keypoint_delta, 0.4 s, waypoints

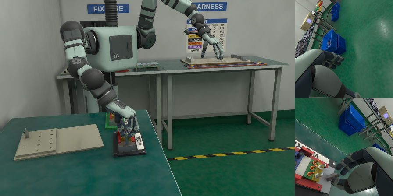R -76 347 807, -1 100 0, 98 0 -22, 14, tips 12 26 105, 20 52 105, 5 52 105, -8 34 55. L 311 180 1356, 0 100 0, -66 0 75, 81, tips 13 10 103, 18 -89 104, 3 -89 105, -11 -90 102. Base. Camera 416, -1 27 96, 100 3 0

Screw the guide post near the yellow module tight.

R500512498504499488495499515t500500500i500500500m500500500r500500501 L500500501500500499500499499 B500500500
